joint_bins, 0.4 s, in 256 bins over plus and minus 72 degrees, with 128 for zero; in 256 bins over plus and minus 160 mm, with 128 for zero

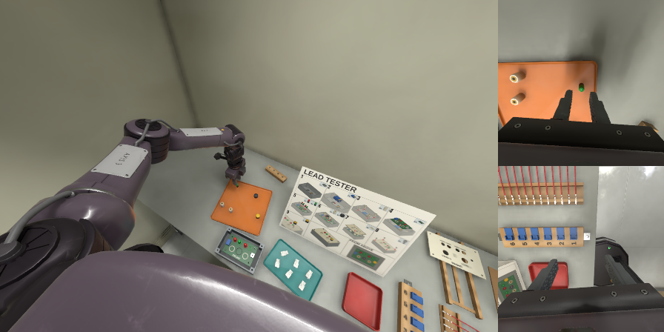R joints 66 131 -107 134 -52 -12 4, 134 -447 162, 0 0 -100, -99 12 0, 80. L joints 76 32 -107 62 -63 0 26, 553 248 66, 0 0 -100, 99 -10 0, 29. Torso joints 830. Base. Head 20 50. Camera 126 25 756, 60 22 -77, 34 -94 0

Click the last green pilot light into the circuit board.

128 128 128 128 128 128 128 186 125 125 127 123 131 129 126 67 128 128 128 128 128 128
